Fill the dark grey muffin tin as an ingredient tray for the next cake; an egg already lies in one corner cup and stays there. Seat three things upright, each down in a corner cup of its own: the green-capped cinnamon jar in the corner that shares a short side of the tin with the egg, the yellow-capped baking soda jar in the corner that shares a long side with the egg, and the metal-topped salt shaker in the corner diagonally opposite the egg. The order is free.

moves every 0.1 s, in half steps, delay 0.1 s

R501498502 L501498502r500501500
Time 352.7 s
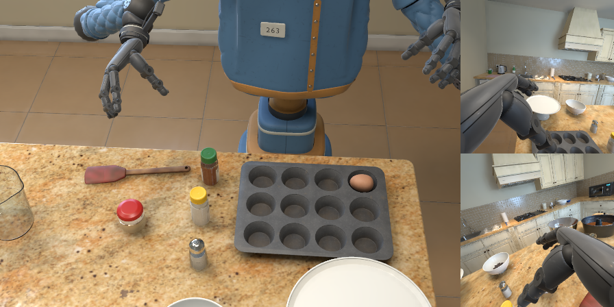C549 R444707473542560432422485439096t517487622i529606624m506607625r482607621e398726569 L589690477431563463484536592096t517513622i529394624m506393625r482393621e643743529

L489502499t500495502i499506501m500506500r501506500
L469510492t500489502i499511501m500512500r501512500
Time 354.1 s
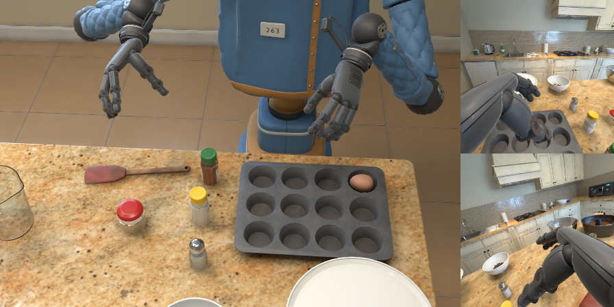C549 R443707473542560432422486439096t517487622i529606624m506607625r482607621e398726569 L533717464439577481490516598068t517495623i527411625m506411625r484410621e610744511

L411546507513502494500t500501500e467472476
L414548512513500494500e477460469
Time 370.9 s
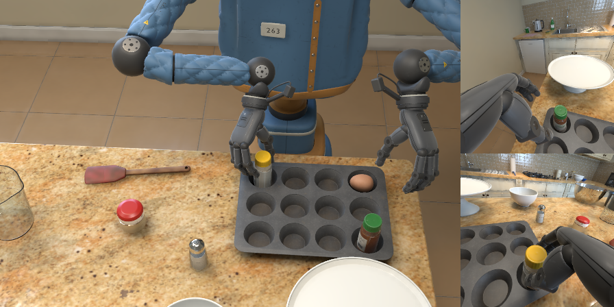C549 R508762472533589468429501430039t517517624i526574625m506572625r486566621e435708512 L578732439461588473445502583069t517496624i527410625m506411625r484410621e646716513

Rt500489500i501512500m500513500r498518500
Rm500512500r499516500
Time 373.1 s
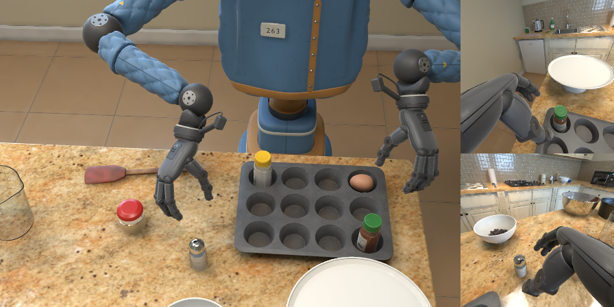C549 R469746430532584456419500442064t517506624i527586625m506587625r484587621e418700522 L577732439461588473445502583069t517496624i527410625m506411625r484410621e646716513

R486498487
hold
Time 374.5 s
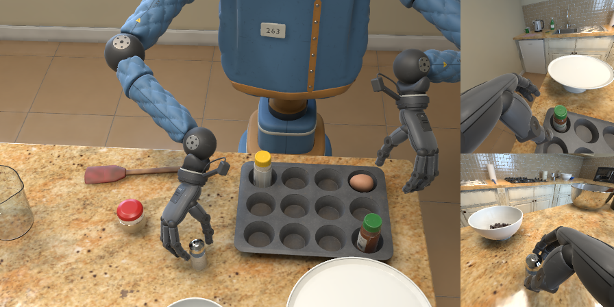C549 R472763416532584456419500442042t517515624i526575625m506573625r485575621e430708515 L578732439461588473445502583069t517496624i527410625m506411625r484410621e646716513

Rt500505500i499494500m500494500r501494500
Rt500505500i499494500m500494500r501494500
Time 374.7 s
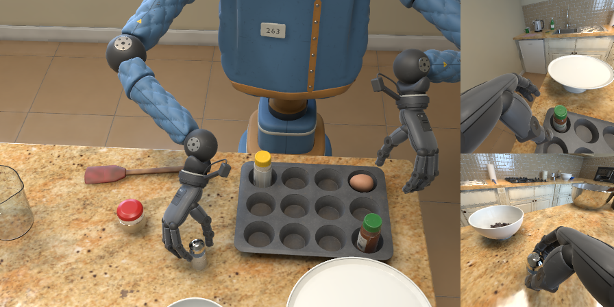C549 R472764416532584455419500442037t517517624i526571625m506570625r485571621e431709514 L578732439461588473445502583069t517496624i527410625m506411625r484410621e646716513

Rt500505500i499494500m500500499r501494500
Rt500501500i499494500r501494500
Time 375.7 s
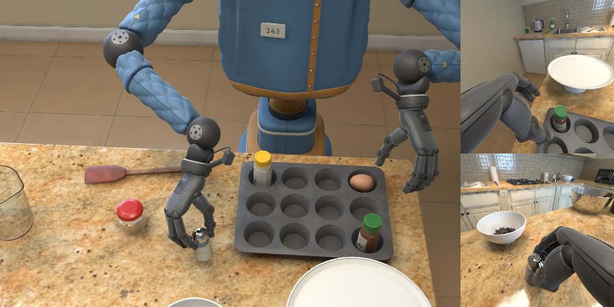C549 R476754417533584456420500440029t516521623i525565624m506567624r486560621e430705514 L577732439461588473445502583069t517496624i527410625m506411625r484410621e646716513

R589474539502480501500t503520496i499488497
R596490541503478503500m500492498
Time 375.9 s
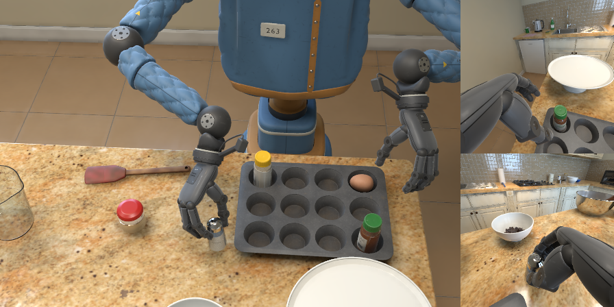C549 R485750421535584458424500435028t516521623i525565624m506567624r486560621e431702513 L578732439461588473445502583069t517496624i527410625m506411625r484410621e646716513

R593498539502480501500
R577504531502486499500
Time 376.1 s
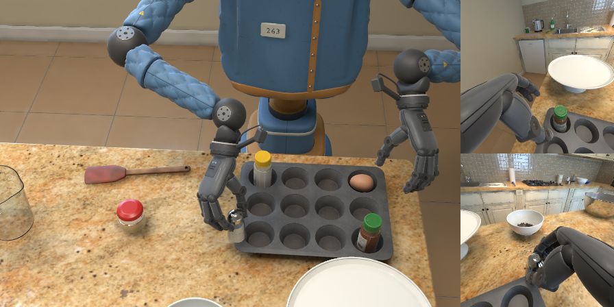C549 R496750426537585462429500429028t516522624i525565625m506567625r486560621e434701512 L578732439461588473445502583069t517496624i527410625m506411625r484410621e646716513

R552508524500494500500
R527506516
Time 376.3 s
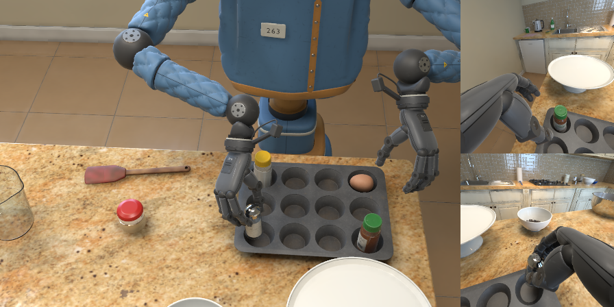C549 R503751428539585464432500426028t516522624i525565625m506567625r486560621e437702510 L578732439461588473445502583069t517496624i527410625m506411625r484410621e646716513

hold
hold
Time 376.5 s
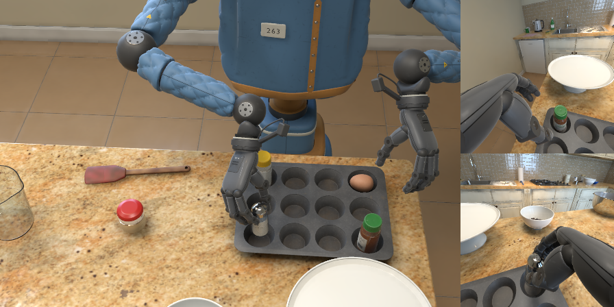C549 R506752430539585464432500426028t516522624i525565625m506567625r486560621e439703509 L578732439461588473445502583069t517496624i527410625m506411625r484410621e646716513

hold
hold
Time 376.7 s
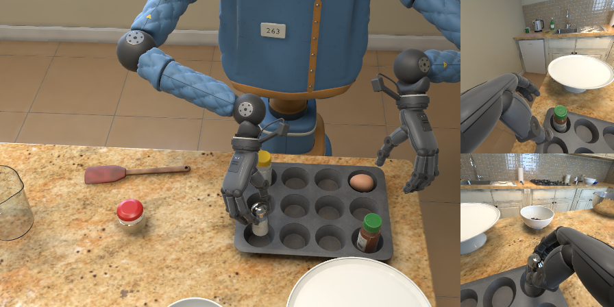C549 R506752430539585464432500426028t516522624i525565625m506567625r486560621e439703509 L578732439461588473445502583069t517496624i527410625m506411625r484410621e646716513

R498502501503500503500
R498510501506500507500
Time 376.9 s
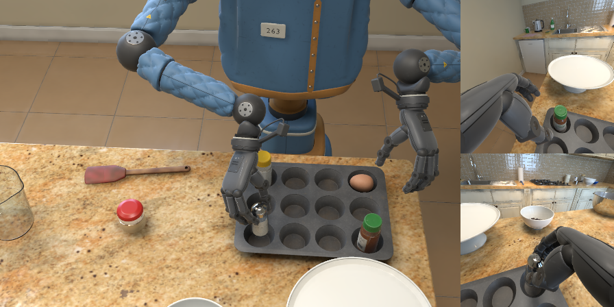C549 R505752430539585465432500426028t516522624i525565625m506567625r486560621e439703509 L578732439461588473445502583069t517496624i527410625m506411625r484410621e646716513

R500522500
R501532502
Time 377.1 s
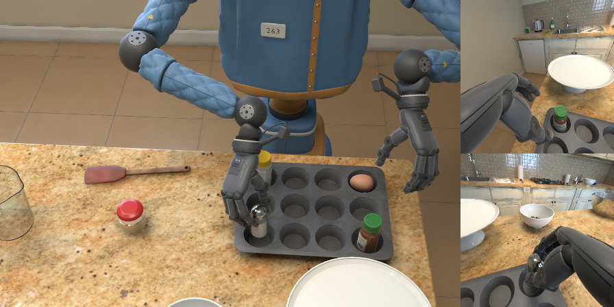C549 R505754429536587467433500426028t516522624i525565625m506567625r486560621e440702509 L578732439461588473445502583069t517496624i527410625m506411625r484410621e646716513

R499532502
R499526502
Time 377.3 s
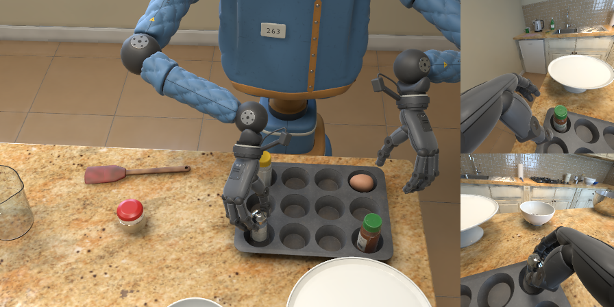C549 R506758429536587467433500426028t516522624i525565625m506567625r486560621e441704509 L578732439461588473445502583069t517496624i527410625m506411625r484410621e646716513

R499518502t504520495m500492497
R499512504
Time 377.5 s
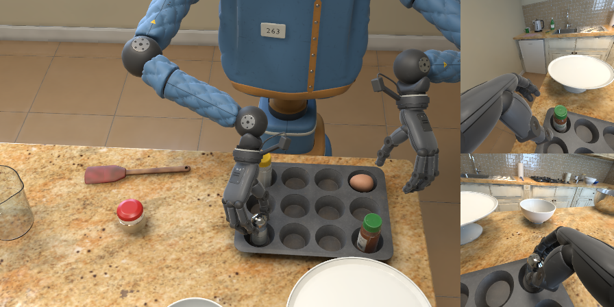C549 R505761429536587467433500426028t516522624i525565625m506567625r486560621e442706509 L578732439461588473445502583069t517496624i527410625m506411625r484410621e646716513

R499504502
R499500502
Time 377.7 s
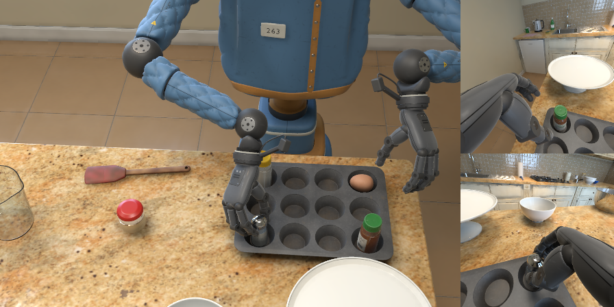C549 R505763429536587467432500426028t517522624i525565625m506567625r486560621e442707509 L578732439461588473445502583069t517496624i527410625m506411625r484410621e646716513

hold
hold
Rt501510498i499494498m500496498
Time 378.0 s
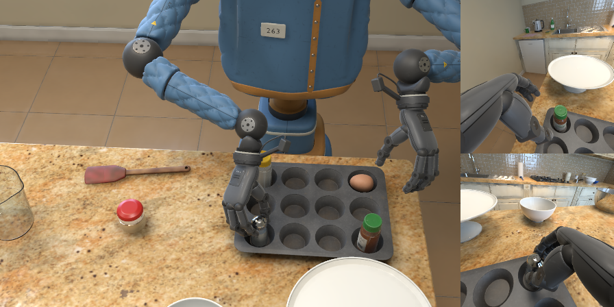C549 R505763429536587467433500426028t517522624i525565625m506567625r486560621e442707509 L578732439461588473445502583069t517496624i527410625m506411625r484410621e646716513

Rt499500500i500499500m500500501
Rt500499500i500501500m500501500r500501500
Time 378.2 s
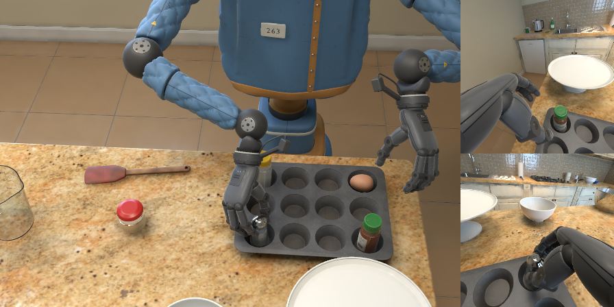C549 R505763429536587467433500426029t517521624i525565625m506567624r486560621e442707509 L578732439461588473445502583069t517496624i527410625m506411625r484410621e646716513

Rt500499500i500502500m500502500r500502500
Rt500499500i500503500m500503500r500503500
Rt500498500i500503500m500503500r500504500
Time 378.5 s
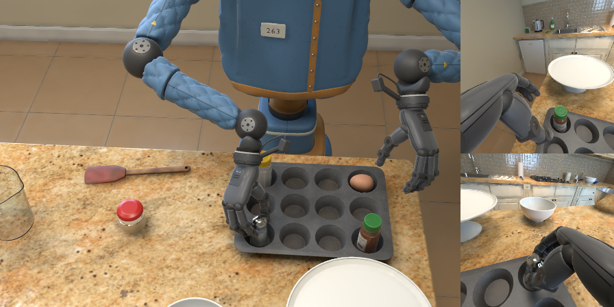C549 R505763429536587467432500426032t517519624i525567625m506568625r486561621e442707509 L578732439461588473445502583069t517496624i527410625m506411625r484410621e646716513

Rt500493500i501510500m500508500r499510500
Rt500489500i501514500m500513500r499516500
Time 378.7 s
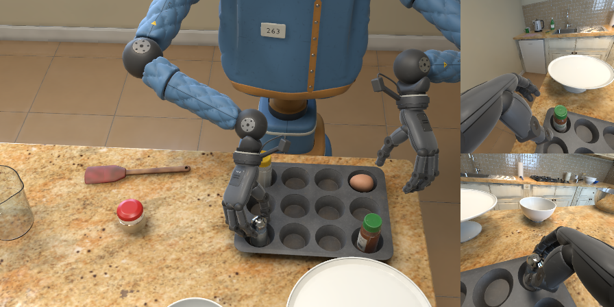C549 R505763429536587467432500426035t517518624i526569625m506571625r486564621e442707509 L578732439461588473445502583069t517496624i527410625m506411625r484410621e646716513

Rt500488500i502516500m500515500r498520500
Rt500493500r499516500
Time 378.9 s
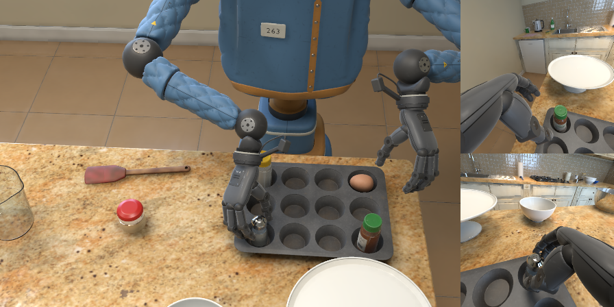C549 R505763429536587467432500426051t517511624i526579625m506579625r485574622e442707509 L578732439461588473445502583069t517496624i527410625m506411625r484410621e646716513

hold
hold
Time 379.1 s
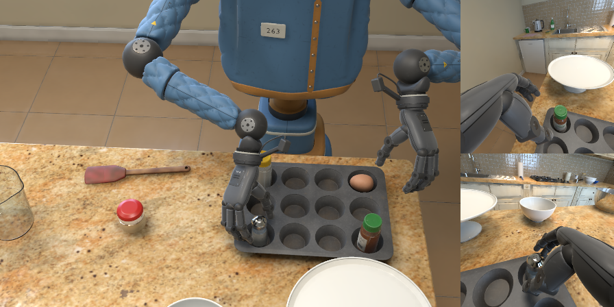C549 R505763429536587467432500426063t517506624i527586625m506586625r484585622e442707509 L578732439461588473445502583069t517496624i527410625m506411625r484410621e646716513

R495488505
R490474511
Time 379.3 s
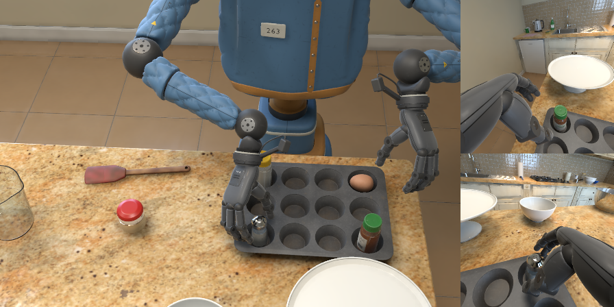C549 R505763429536587467433500426064t517506624i527587625m506587625r484587622e442707509 L578732439461588473445502583069t517496624i527410625m506411625r484410621e646716513

R482456517
R474438526
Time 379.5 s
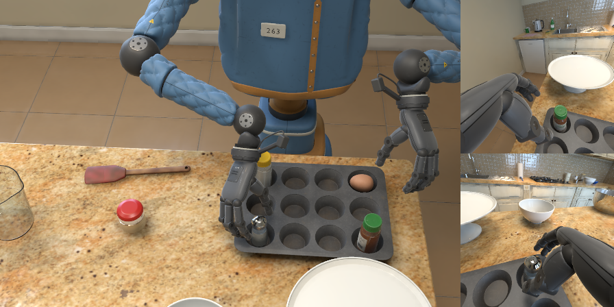C549 R504759431536587467433500426064t517506624i527587625m506587625r484587622e440706509 L578732439461588473445502583069t517496624i527410625m506411625r484410621e646716513

R469426531
R467422531
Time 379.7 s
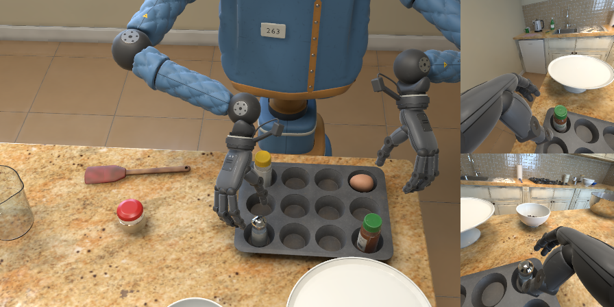C549 R501752433536587466432500426064t517506624i527587625m506587625r484587621e436703510 L578732439461588473445502583069t517496624i527410625m506411625r484410621e646716513

R468422529
R468424529
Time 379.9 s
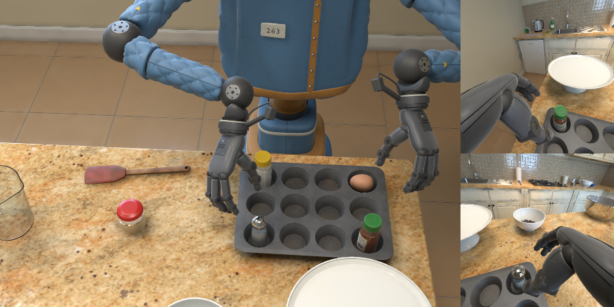C549 R497743437536587466432500426064t517506624i527587625m506587625r484587621e431698513 L578732439461588473445502583069t517496624i527410625m506411625r484410621e646716513

R474434528
R481450522
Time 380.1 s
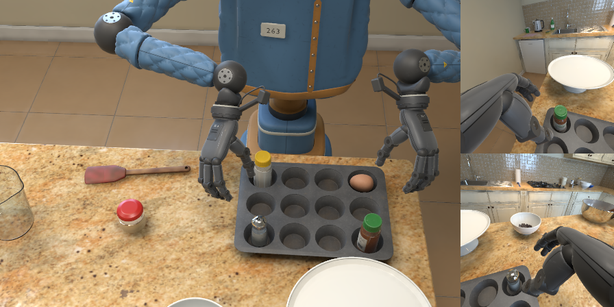C549 R494735440536587466432500426064t517506624i527587625m506587625r484587621e427694515 L578732439461588473445502583069t517496624i527410625m506411625r484410621e646716513

R487470514
R493486506
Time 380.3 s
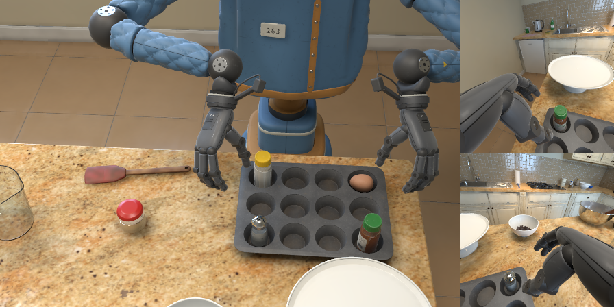C549 R492731441536587466432500426064t517506624i527587625m506587625r484587621e425691517 L578732439461588473445502583069t517496624i527410625m506411625r484410621e646716513

hold
hold
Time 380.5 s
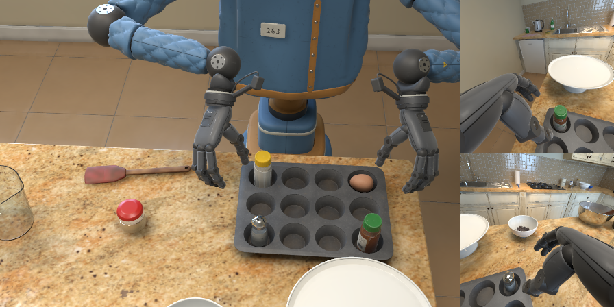C549 R492730442536587467432500426064t517506624i527587625m506587625r484587621e424691517 L578732439461588473445502583069t517496624i527410625m506411625r484410621e646716513

hold
hold
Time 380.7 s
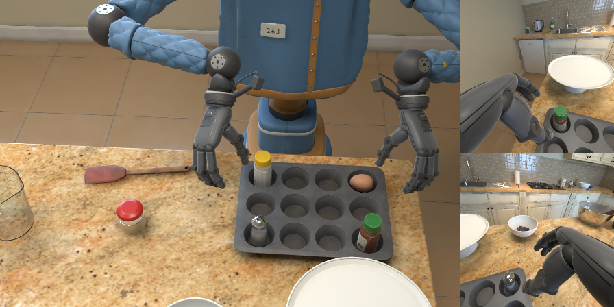C549 R492730442536587467432500426064t517506624i527587625m506587625r484587621e424691517 L578732439461588473445502583069t517496624i527410625m506411625r484410621e646716513

hold
hold
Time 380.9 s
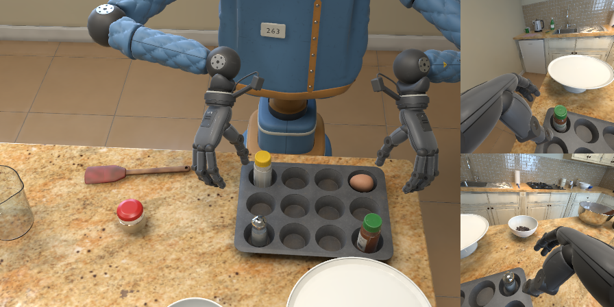C549 R492730442536587467432500426064t517506624i527587625m506587625r484587621e424691517 L577732439461588473445502583069t517496624i527410625m506411625r484410621e646716513

hold
hold
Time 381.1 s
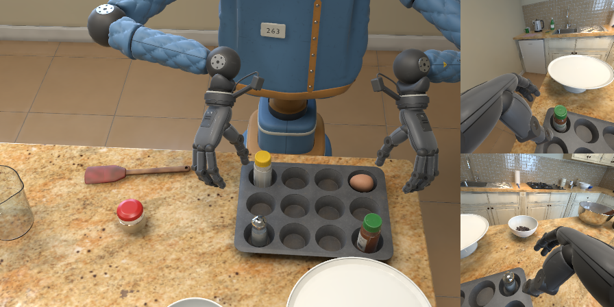C549 R492730442536587467432500426064t517506624i527587625m506587625r484587621e424691517 L577732439461588473445502583069t517496624i527410625m506411625r484410621e646716513

done
